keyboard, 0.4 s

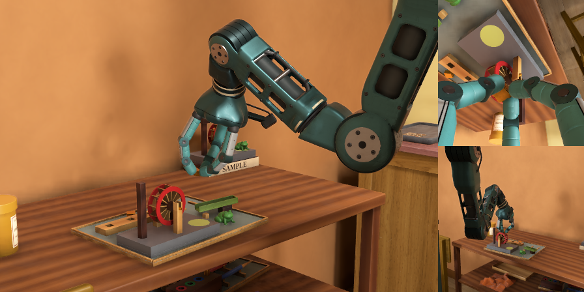R -32 272 1088, -32 95 -1, -27 -11 -96, 11, tips 0 -17 152, 6 3 147, -15 9 152. Camera 412, 0 21 98, 100 0 0

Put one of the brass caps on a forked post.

> a22 f30 s18 i1 q1 j1 x11
